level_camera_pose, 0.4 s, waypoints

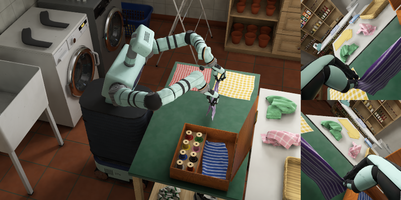R 281 1374 1376, 1 100 0, 95 -1 -31, 0, tips 12 30 104, 17 38 104, 3 36 104. L 343 1374 1573, 2 100 -1, -96 2 30, 0, tips 11 -32 103, 19 -40 105, 4 -47 104. Base. Camera 1550, -4 69 72, 100 5 0
R570844594501600500595499469000t500500500i500500500m500500500 L586844643502600499404502530000t500500500i500500500m500500500 B500500500

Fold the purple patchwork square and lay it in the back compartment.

R557843599500600500595500469000t503515495i499491496m501496498 L572843648499600500404499530000t504486495i497512494m499501500 B500501500
